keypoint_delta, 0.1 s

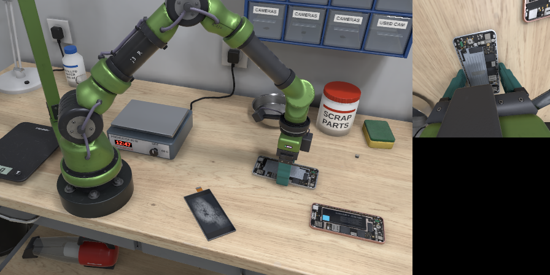R 204 642 720, 0 100 0, -35 0 -94, 76. Camera 656, 0 60 80, 100 -1 0

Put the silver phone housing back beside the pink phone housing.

R505475493498500494503500507
